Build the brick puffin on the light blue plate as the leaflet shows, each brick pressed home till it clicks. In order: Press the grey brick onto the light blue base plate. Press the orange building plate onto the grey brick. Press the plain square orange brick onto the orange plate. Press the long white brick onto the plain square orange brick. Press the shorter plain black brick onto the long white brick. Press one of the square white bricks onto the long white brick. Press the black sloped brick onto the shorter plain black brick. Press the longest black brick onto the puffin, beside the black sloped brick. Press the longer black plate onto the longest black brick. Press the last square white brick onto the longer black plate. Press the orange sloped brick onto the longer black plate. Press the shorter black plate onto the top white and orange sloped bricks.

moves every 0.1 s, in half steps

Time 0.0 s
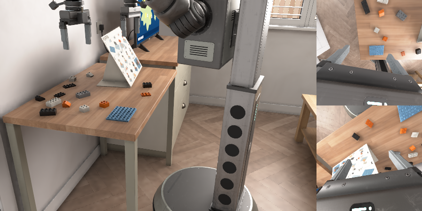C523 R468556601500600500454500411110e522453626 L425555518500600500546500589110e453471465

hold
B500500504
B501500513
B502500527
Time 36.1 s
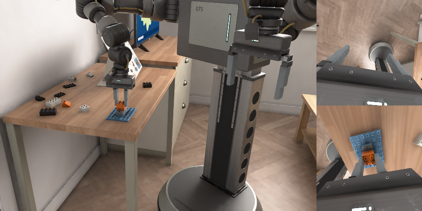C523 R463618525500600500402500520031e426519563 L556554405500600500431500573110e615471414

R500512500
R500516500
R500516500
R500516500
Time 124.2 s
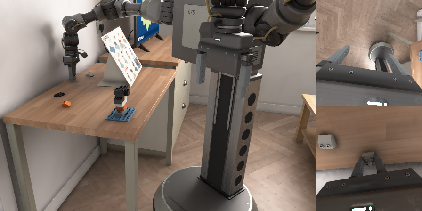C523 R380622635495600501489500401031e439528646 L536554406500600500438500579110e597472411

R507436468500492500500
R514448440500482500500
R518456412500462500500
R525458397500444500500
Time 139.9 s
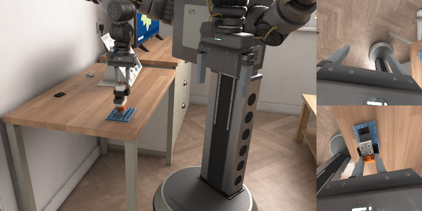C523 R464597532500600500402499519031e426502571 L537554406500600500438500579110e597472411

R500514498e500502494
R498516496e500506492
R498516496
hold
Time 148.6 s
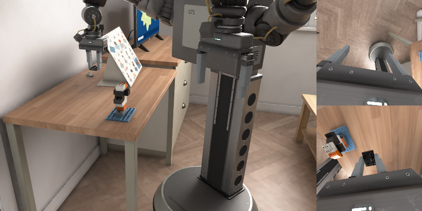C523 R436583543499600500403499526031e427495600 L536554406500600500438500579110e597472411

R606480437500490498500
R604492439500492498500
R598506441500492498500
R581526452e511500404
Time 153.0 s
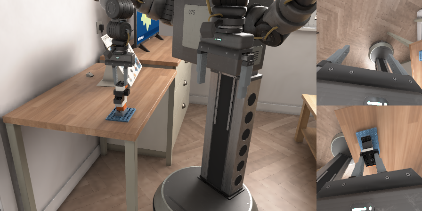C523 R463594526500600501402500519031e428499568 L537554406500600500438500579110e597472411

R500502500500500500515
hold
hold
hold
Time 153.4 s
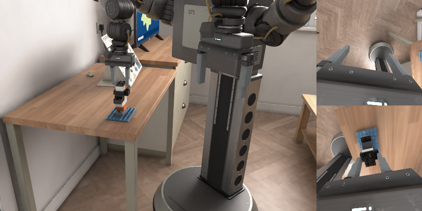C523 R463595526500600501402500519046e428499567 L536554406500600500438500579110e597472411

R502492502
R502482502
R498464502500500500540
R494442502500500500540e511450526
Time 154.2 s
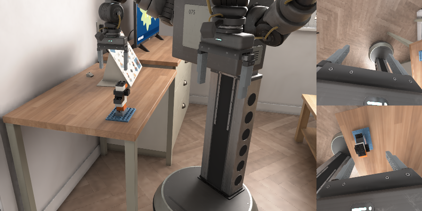C523 R453578531500600500402500518100e429488581 L537554406500600500438500579110e597472411

R405460549e509472594
R413464544e512476576
R433470534
R451478525
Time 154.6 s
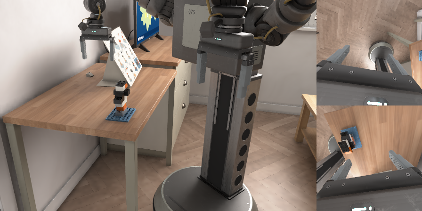C523 R439572539500600500402500518110e431484597 L536554406500600500438500579110e597472411

R468484517
R482490510
R490494506
hold
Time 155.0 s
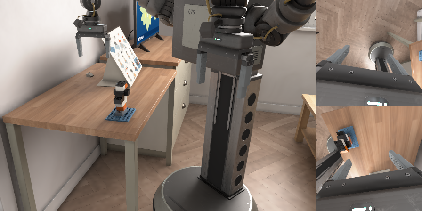C523 R434570541500600500402500519110e431484600 L536554406500600500438500579110e597472411

hold
hold
hold
hold
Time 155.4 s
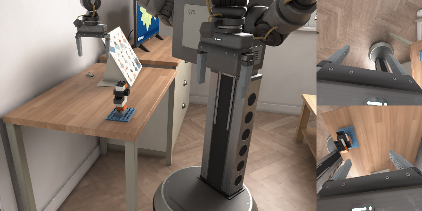C523 R434570541500600500402500519110e431484600 L536554406500600500438500579110e597472411

hold
hold
hold
hold
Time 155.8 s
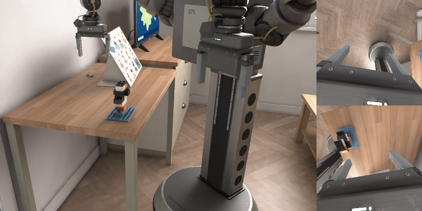C523 R434569541500600500402500519110e431484600 L536554406500600500438500579110e597472411

done
